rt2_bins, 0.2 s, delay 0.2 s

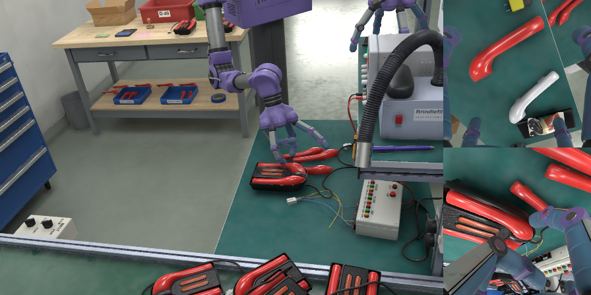R 648 -311 86, 39 0 -92, 72 62 30, 86, tips 0 34 122, 38 0 178, 0 140 161, -45 0 179. L 738 14 423, 0 0 -100, -36 -93 0, 195, tips 0 110 179, 110 0 179, 0 -110 179, -110 0 179. Camera 1725 -931 926, -80 29 -53, 41 90 -13

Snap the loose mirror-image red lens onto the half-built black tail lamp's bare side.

0 135 113 130 128 158 142 143 128 128 128 128 128 128 128 128 128 128 128 128 128 128 128 128 128 128 0 128 128 128 128 128 128 128 128 128 128 128 128
